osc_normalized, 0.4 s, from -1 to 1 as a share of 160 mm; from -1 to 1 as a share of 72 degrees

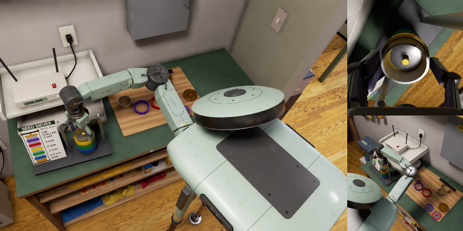R 624 296 957, 0 0 -100, -96 -27 0, 86. Base. Camera -50 462 1975, 40 -44 -80, -64 -76 11

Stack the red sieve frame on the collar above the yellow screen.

[-0.015, -0.007, 0.169, 0.000, 0.000, 0.000, -0.43, 0.000, 0.000, 0.000]
